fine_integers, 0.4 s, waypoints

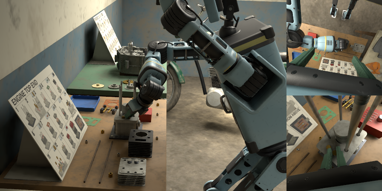R 513 -53 104, 51 -44 -74, -65 -76 0, 14. L 364 -32 529, 0 0 -100, 0 100 0, 110. Base. Camera 380 1592 760, 4 -95 -32, -100 -5 3
51289,-5264,10401,25515,-9404,9788,1354,36414,-3229,52863,-38,31409,-16,11000,0,0,0

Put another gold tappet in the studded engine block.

51195,-5235,10308,25559,-9399,9674,2953,36412,-3225,52866,-39,31409,-17,11000,1,-13,-1
